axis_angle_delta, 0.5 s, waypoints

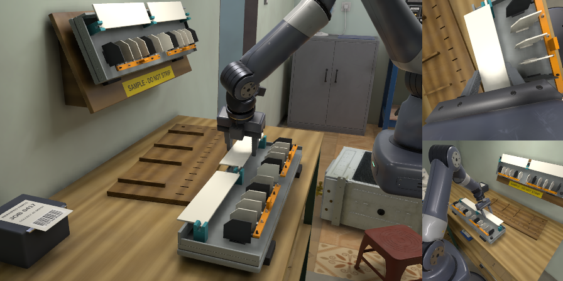R 504 138 88, 6 -45 -89, -100 0 -6, 57. Base. Camera 265 1096 467, 30 -89 -34, -94 -33 2

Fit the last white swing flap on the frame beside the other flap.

position: 0.0 0.1 -0.9; rotation: 0.91 -0.32 0.25 0.4; gripper: 4.9
base: 0.0 0.0 0.0
